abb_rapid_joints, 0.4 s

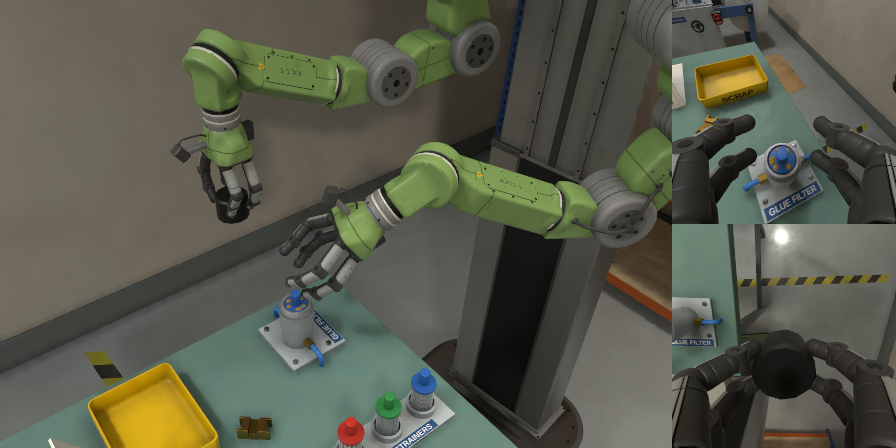R joints 15 -22 91 43 121 147 -161, 473 -303 1033, 0 0 -100, -7 -100 0, 39, tips 19 -28 146, 18 28 146, -18 27 146, -18 -28 146. L joints -38 -27 46 93 14 -69 115, 498 -101 1017, 68 -43 -60, -54 -84 0, 54, tips 18 35 147, 18 -35 146, -18 -35 146, -18 35 146. Torso joints 795. Base. Camera 957 464 1679, -54 -57 -62, -72 69 0
T_ROB_R: MoveAbsJ [15.0,-21.5,91.5,42.6,120.6,147.0,-160.6], vmax, fine, tool0;
T_ROB_R: g_MoveTo 39.5;
T_ROB_R: Set_thumb [19.0,-27.8,145.7];
T_ROB_R: Set_index [18.4,27.7,145.9];
T_ROB_R: Set_middle [-18.4,27.5,146.0];
T_ROB_R: Set_ring [-18.4,-28.1,145.9];
T_ROB_L: MoveAbsJ [-37.6,-26.7,46.1,92.8,14.2,-69.2,114.7], vmax, fine, tool0;
T_ROB_L: g_MoveTo 53.6;
T_ROB_L: Set_thumb [18.4,34.7,146.7];
T_ROB_L: Set_index [18.4,-34.9,146.4];
T_ROB_L: Set_middle [-18.4,-34.9,146.4];
T_ROB_L: Set_ring [-18.4,34.9,146.4];
Set_torso [795.3];
Set_base [0.0,0.0,0.0];

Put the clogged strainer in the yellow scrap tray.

T_ROB_R: MoveAbsJ [14.9,-21.4,90.5,43.2,121.2,146.3,-160.0], vmax, fine, tool0;
T_ROB_R: g_MoveTo 24.0;
T_ROB_R: Set_thumb [17.6,-3.6,136.6];
T_ROB_R: Set_index [20.4,-8.3,130.0];
T_ROB_R: Set_middle [-16.4,-8.6,130.1];
T_ROB_R: Set_ring [-16.4,7.9,129.9];
T_ROB_L: MoveAbsJ [-37.3,-25.9,45.4,89.2,13.0,-64.8,113.2], vmax, fine, tool0;
T_ROB_L: g_MoveTo 31.5;
T_ROB_L: Set_thumb [18.4,22.6,146.7];
T_ROB_L: Set_index [18.4,-23.0,146.4];
T_ROB_L: Set_middle [-18.4,-23.0,146.4];
T_ROB_L: Set_ring [-18.4,23.0,146.4];
Set_torso [800.0];
Set_base [0.1,0.0,0.0];
